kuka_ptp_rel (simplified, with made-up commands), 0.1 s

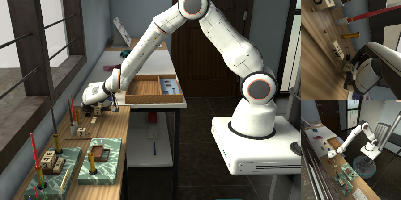R joints 18 35 106 68 -27 -90, 690 -317 28, -2 -65 -76, 100 -6 2, 11, tips 24 43 154, 25 89 156, 9 62 101, -14 57 90, -30 56 81. Torso joints 478. Base. Camera 458 903 592, -2 -92 -39, -100 2 -1

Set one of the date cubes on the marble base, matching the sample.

PTP_REL {A1 0.10, A2 -1.14, A3 0.73, A4 -0.64, A5 0.78, A6 -0.47}
GRIP(0.0)
SET_middle({middle_x -0.1, middle_y 0.0, middle_z -1.7})
SET_ring({ring_x 0.1, ring_y 0.4, ring_z -1.4})
